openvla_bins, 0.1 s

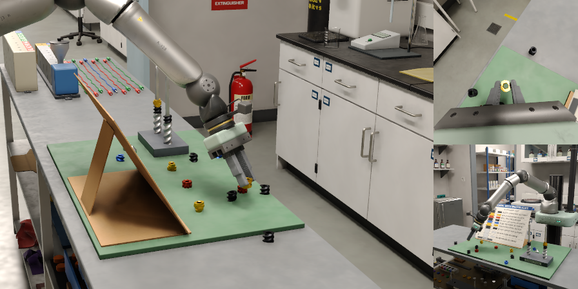R 66 77 1597, 44 90 0, -55 26 -79, 22. Base. Camera 661, 1 -95 -32

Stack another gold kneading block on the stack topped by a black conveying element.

122 109 136 128 125 126 1 128 128 128
